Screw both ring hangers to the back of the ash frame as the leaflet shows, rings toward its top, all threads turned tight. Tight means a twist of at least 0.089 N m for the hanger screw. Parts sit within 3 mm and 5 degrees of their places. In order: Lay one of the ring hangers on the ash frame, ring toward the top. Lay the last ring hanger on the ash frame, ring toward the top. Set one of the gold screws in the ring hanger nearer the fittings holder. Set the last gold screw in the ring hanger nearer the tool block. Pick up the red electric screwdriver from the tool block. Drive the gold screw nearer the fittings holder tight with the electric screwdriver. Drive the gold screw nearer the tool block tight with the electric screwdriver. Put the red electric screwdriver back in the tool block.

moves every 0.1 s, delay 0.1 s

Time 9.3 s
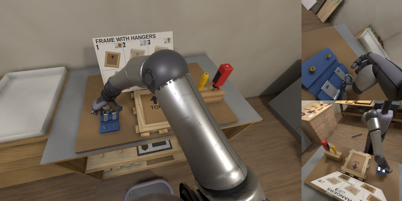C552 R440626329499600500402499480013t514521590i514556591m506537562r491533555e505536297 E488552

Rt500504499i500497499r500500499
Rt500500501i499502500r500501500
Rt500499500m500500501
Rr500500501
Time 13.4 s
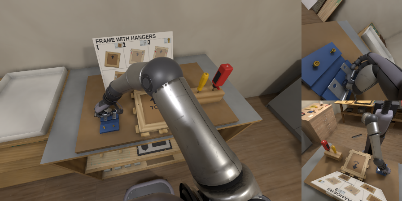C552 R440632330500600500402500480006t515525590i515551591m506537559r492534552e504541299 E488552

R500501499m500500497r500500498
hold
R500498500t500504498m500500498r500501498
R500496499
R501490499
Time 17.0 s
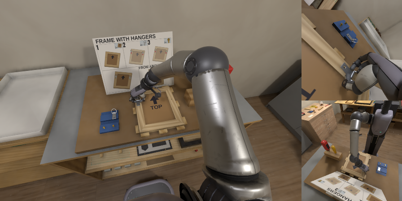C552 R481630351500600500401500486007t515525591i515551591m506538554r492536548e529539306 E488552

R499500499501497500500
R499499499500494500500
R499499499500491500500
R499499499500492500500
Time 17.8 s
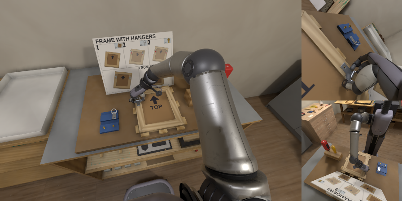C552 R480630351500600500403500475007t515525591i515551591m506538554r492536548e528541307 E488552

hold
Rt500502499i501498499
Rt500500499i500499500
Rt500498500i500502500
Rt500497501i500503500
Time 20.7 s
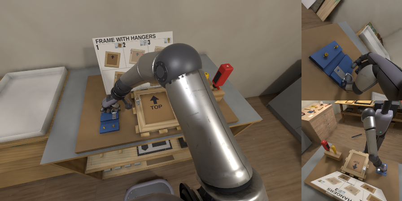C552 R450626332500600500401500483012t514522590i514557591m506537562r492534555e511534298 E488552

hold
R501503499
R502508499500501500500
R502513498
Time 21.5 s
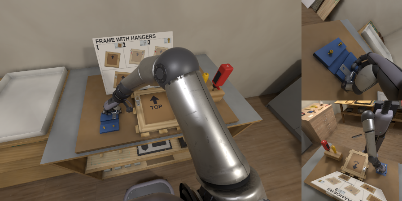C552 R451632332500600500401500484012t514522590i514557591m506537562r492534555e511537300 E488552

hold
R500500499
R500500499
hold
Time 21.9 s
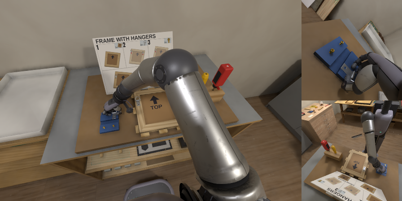C552 R451632332500600500401500484012t514522590i514557591m506537562r492534555e511538301 E488552

hold
hold
Rt500505500i500495500
hold
Ri501495500
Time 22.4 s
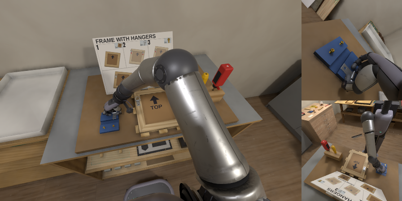C552 R451632332500600500401500484007t515525591i515553591m506537562r492534555e511538301 E488552

Ri500495500
Rt500498500i500499500
Rt500501498i500497498m500500499r500500499
R500501500t500502498m500500497r500500497
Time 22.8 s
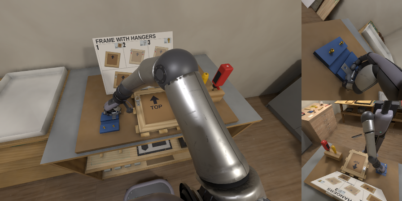C552 R451632332500600500401500484007t514525590i515551591m506537562r492534555e511538301 E488552

Rt501504499i501496499
Rm500500497r500500498
R500501499m500500497r500500498
Rr500500498
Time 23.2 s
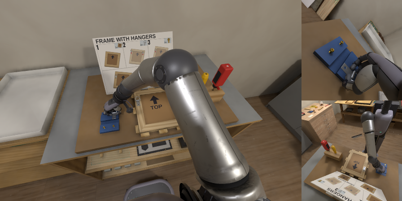C552 R451632332500600500401500484007t515525591i515551591m506537558r492534552e511538301 E488552

Rt500504498m500500497r500500498
hold
hold
R500497499m500500499r500501499
R500493499
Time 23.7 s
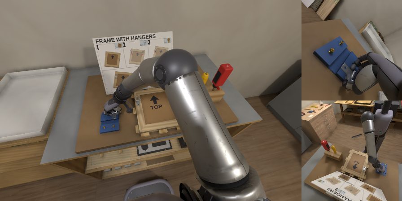C552 R451632332500600500401500484006t515525590i515551592m506537555r492534550e511538301 E488552

R500485499
R501477500
R509472503i500496498r500501499
R519471507
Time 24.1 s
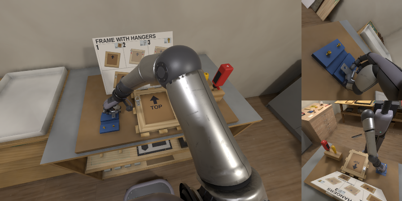C552 R452626332500600500401500484006t515525590i515551592m506537554r492535549e512534299 E488552

R535479513
R548488518500499500500
R557496521e533495506
R561500522e533499507
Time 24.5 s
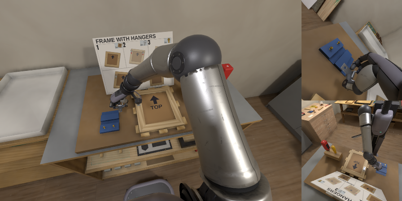C552 R465621338500600500401500483006t515525590i515551592m506537554r492536548e521530299 E488552

R562501523500499500500
R562501523
R563501524500499500500
R563501523500498499500
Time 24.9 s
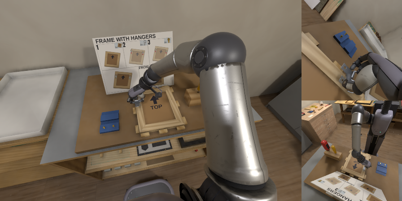C552 R485622345499600500402499482006t515525590i515551592m506537554r492536548e533531301 E488552

R563501523
R563501523e526511506
R562500523e525513506
R561500523500499500500e523515506
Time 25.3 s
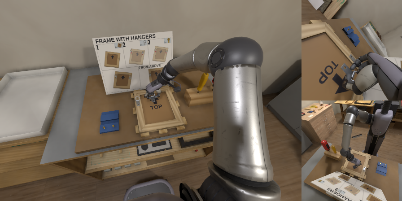C552 R506622353500600500402500481006t515525590i515551592m506537554r492536548e542534303 E488552

R555501520
R547500517
R535500512
R524499508
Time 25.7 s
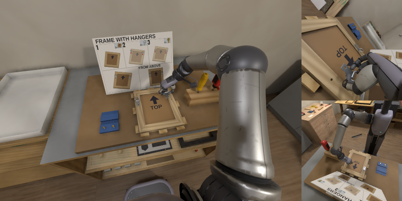C552 R522623359499600500402499480006t515525590i515551592m506537554r492536548e548539305 E488552

R513500504
hold
hold
R500499499
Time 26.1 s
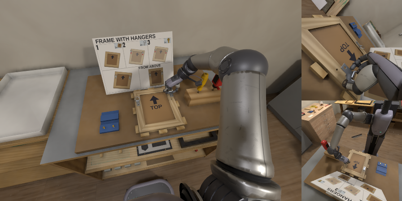C552 R526623361500600500402500480006t515525590i515551592m506537554r492536548e550541306 E488552

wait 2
R499503497500499500500t500503499i501495497
R500508496500498500500
R500514495
R500517496
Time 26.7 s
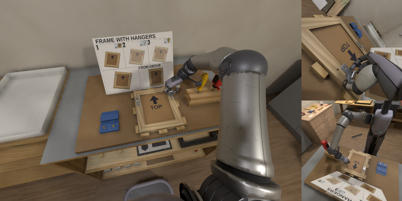C552 R526624360500600500402500479007t515525591i515551591m506537554r492536548e550542306 E488552

R499515498
R499512499
hold
hold
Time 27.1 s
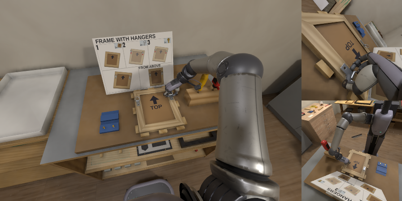C552 R526629360500600500402500478007t515524591i515551591m506537554r492536548e550544307 E488552

hold
hold
Rt500502499i500498499
Rt500500501i500499500
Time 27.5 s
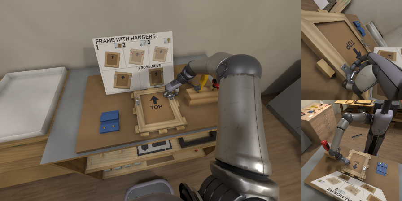C552 R526630360500600500402500478007t515524591i515551591m506537554r492536548e550545307 E488552

R499497499t500498500i500502500
R499493499
R498484498501500500500t500499500i500503500m500500501r500500501
R496474496t500501500m500499504r500499504
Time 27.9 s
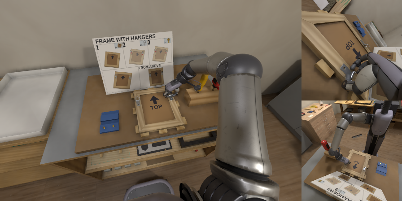C552 R526628360500600500402500478009t515523591i515553591m506537555r492536548e550543306 E488552

R487469490504500501500m500500505r500499505
R474470482508500504500m500500505r500499504
R459476473512500506500m499500504r500499503e504461475
R449484466515500508500r500499502
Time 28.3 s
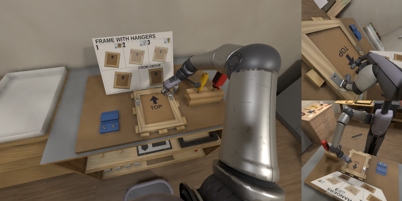C552 R519619356496600507402498478008t514524591i515554591m505537561r492534554e552533301 E488552

R443491462516500508500r500500502
R441495460515500507500m500500501
R440496460512500506500
R440497461508500504500
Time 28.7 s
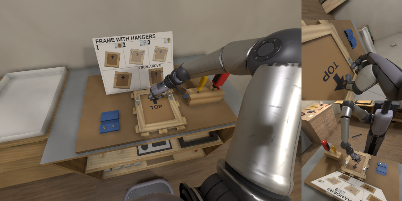C552 R500617344488596524403494478008t514524591i515554591m505536562r492534555e555526295 E488552

R439498462503501502500e485494499
R439500463499501499500
R438501463494500497500
R438502463489500495500
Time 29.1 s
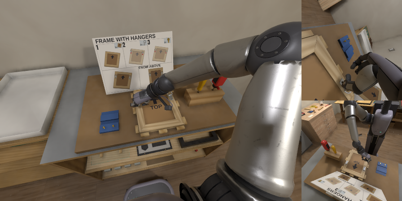C552 R480616332488596525403494478008t514524591i515554591m505536562r492534556e547523295 E488552

R437502464486500494500
R437503464484500492500
R443508467484500493500e430501491
R454516473487500494500e443509496
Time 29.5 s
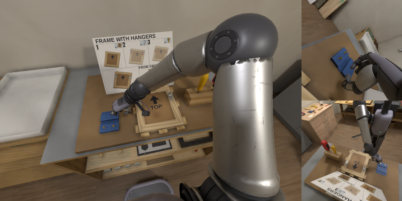C552 R461618321496600509402498479008t514524591i515554591m505536562r492534556e525521293 E488552

R468521481491500496500
R482521489495500498500
R492516495
R497509498499500500500
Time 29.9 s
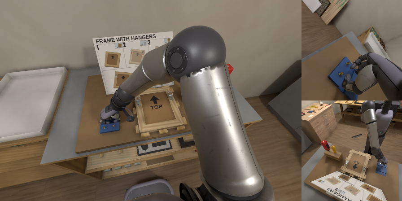C552 R453624316500600501402500479008t514524591i515554591m505536562r492534556e515526294 E488552

hold
hold
hold
R501505498
R501511498
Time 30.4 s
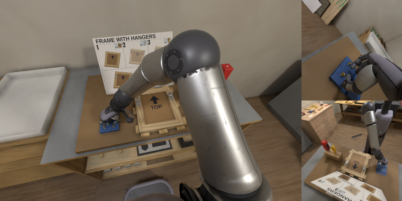C552 R453625316500600500402500479008t514524591i515554591m505536562r492534556e515527295 E488552

R501514498
R500512499
R500508499
hold
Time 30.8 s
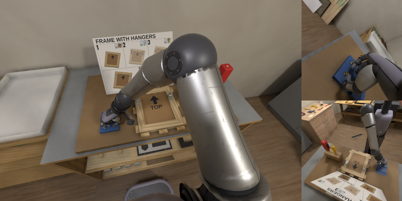C552 R453630315500600500402500479008t514524591i515554591m505536562r492534556e515530297 E488552

hold
hold
hold
Rt500505499i500496500
R500499499
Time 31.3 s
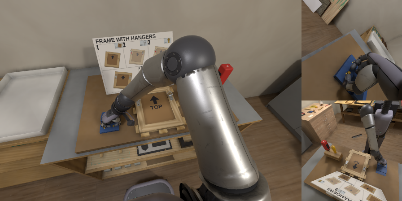C552 R453630315500600500402500479007t515525591i515553591m505536562r492534556e515530297 E488552

Rt500504500i500495501
Ri500495500
Rt500501500i501495500
Rt500502500i501495500
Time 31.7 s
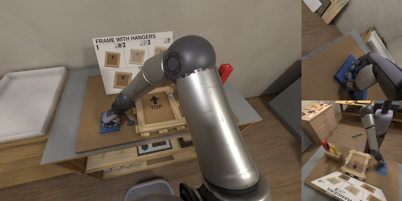C552 R453630315500600500402500479000t515529591i515547592m505536562r492534556e516530297 E488552

Rt500503500i501495500
Rt500500499i500499499
R500500500t500503497i500497497m500500498r500500498
Rm500500497
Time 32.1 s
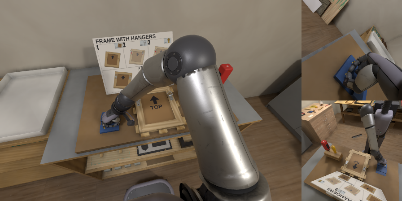C552 R453630315500600500402500479000t514529590i516546592m505536562r492534555e516530297 E488552

Rt501504499i501497499r500500497
Rm500500497
Rr500500498
hold
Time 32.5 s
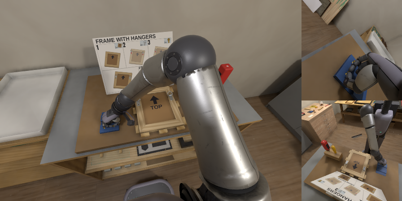C552 R453630315500600500402500479000t515529591i516546592m505536558r492534552e515530297 E488552

Ri500497498
hold
hold
R499496499
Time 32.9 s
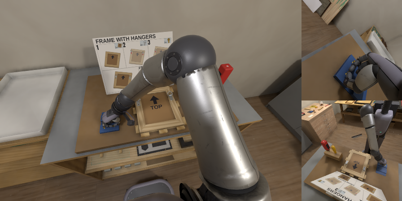C552 R453630315500600500402500479000t515529591i516546592m505536558r492534551e515530297 E488552

R499492499
R499484499
R501478500
R505472505
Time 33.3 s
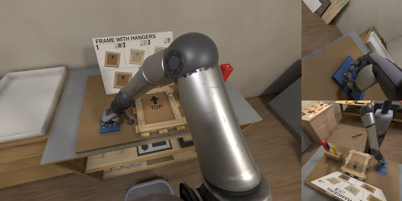C552 R453626315500600500402500479000t515529591i516546592m505536558r492534551e516527295 E488552

R511470512
R522477524e510488493
R532486535
R539494543
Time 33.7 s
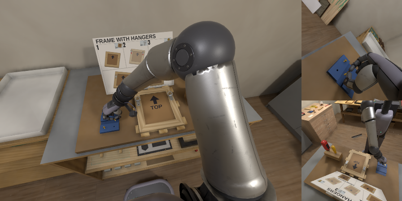C552 R459618322500600501402500479000t515529591i516546592m505536558r492534551e519523293 E488552

R542498547
R543500548
R542501547
R538506541
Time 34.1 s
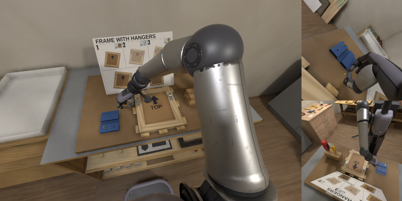C552 R472618337499600500402500479000t515529591i516546592m505536558r492534551e525527298 E488552

R531511533e509518514
R520514522
R511514512
hold
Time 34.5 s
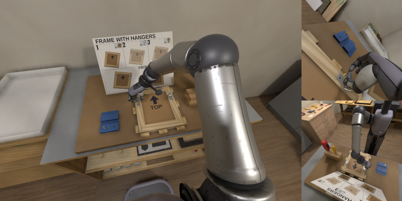C552 R481622346500600500402500479000t515529591i516546592m505536558r492534551e527532302 E488552

R501505501
hold
hold
hold
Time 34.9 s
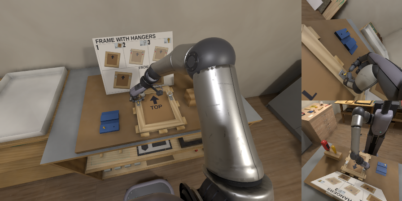C552 R481623347500600500402500479000t515529591i516546592m505536558r492534551e528533303 E488552

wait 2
R500499498499500500500
R500499498497500501500
R500500498496500501500
R500500498496500501500
R500501498497500501500
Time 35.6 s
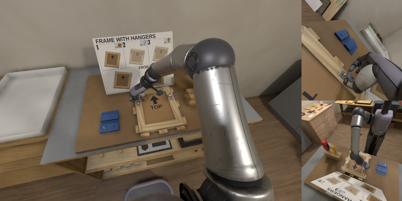C552 R481623346499600497402499479000t515529591i516546592m505536558r492534551e528534303 E488552

R500502499
hold
hold
hold
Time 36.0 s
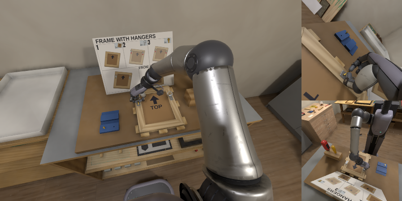C552 R481624346498600495402497479000t515529591i516546592m505536558r492534551e528535304 E488552

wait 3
R499500499
hold
R499501498
hold
R500501499
hold
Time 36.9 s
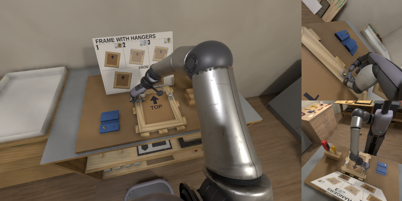C552 R481625346498600495402497479000t515529591i516546592m505536558r492534551e528535304 E488552

R499500500
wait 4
R500499499
hold
hold
hold
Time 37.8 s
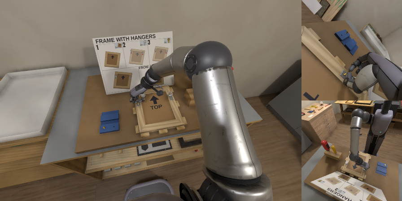C552 R481625346498600495402497479000t515529591i516546592m505536558r492534551e528536304 E488552

R500500500
hold
R499501499
R499501499
R499501499
R499501499
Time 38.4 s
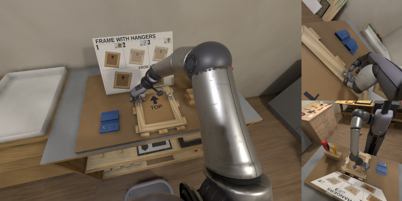C552 R481625346498600495402497479000t515529591i516546592m505536558r492534551e528536304 E488552

R500502499
R500502499
hold
hold
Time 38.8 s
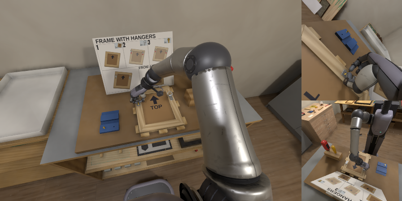C552 R481626346498600495402497479000t515529591i516546592m505536558r492534551e528536305 E488552

hold
Rt500502498i500498499
Rt500501500i500499500
Rt500499500i500501500
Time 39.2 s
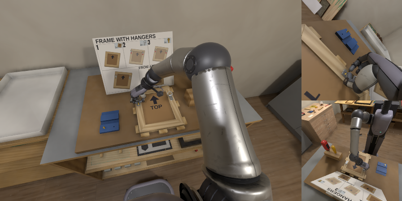C552 R481626346498600495402497479000t515529591i516546592m505536558r492534551e528536305 E488552

Rt500498500i500502500
Rt500496500i500504500
Rt500495500i499508500m500500502r500500502
Rt500497500m500500503r500500503
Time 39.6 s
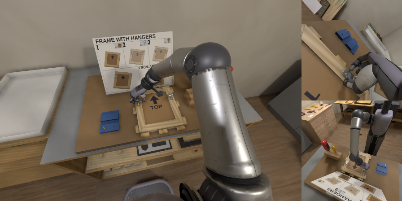C552 R481626346498600495402497479003t515527591i516549592m505536558r492534551e528536305 E488552

Ri499504499m500500503
R499499499m500500503r500500502
R499495499
R498490498501500500500
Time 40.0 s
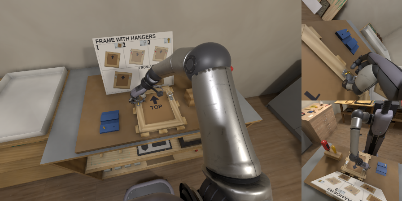C552 R481626346498600495402497479008t515524591i515555591m505536562r492534555e528536304 E488552

R495482494503500502500
R490477490505500504500
R483477483509500507500
R476481477512500509500
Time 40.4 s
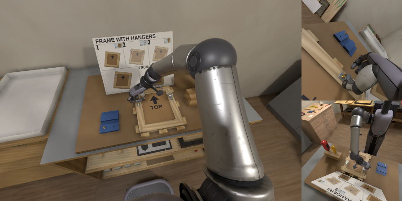C552 R479621345496600499402496479008t515524591i515555591m505536562r492534555e530531301 E488552

R469487470515501511500
R464492466516500512500
R459495462513500510500e518498499
R455497460509500506500
